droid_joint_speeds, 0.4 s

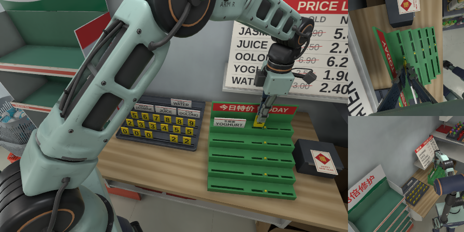R joints -4 44 -4 72 3 64 -140, 637 19 209, 1 0 -100, -64 -77 -1, 5. Torso joints 436. Base. Camera 155 -230 658, 36 64 -68, 85 -53 -5

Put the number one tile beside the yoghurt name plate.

[0.00, 0.00, 0.00, 0.00, 0.00, -0.01, 0.00, 1.00, 0.000, 0.000, 0.000, 0.000]
